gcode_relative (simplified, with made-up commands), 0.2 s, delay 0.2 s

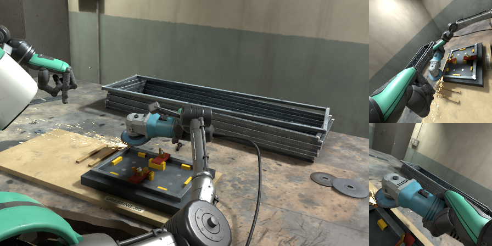R 776 49 99, 23 39 -89, 79 46 40, 20, tips 21 29 121, 20 70 123, 4 58 122, -12 64 120, -27 69 109. L 560 278 205, 19 -14 -97, -79 56 -24, 0, tips 21 -44 80, 18 -45 124, 6 -44 74, -10 -40 66, -23 -38 60. Base. Camera 6 -509 500, 77 53 -35, 59 -80 7

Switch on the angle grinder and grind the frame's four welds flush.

T1 G91 G1 X-0.6 Y0.5 Z0.1 A0.0 B0.0 C0.0 S4.8
